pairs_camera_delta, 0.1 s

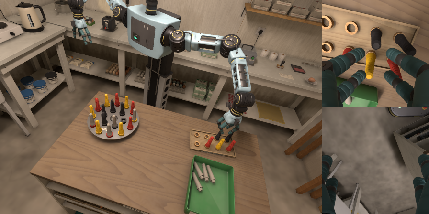R -526 -459 1171, -13 70 70, 76 53 -39, 112, tips 19 -66 131, 19 66 131, -19 66 131, -19 -66 131. L 347 122 941, -13 71 69, 99 4 14, 27, tips 19 22 131, 19 -22 131, -19 -22 131, -19 21 131. Base. Camera 829, 13 -70 -70

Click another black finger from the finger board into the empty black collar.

R: position x=+0 y=+0 z=+0 | L: position x=+1 y=+0 z=+0 rotation rx=+0.3 ry=+0.0 rz=+0.0 grip=-1 thumb thumb_x=+0 thumb_y=+1 thumb_z=+0 index index_x=+0 index_y=+0 index_z=+0 middle middle_x=+0 middle_y=+0 middle_z=+0 ring ring_x=+0 ring_y=-1 ring_z=-1 | base forward=+0 left=+0 turn_left=+0.0
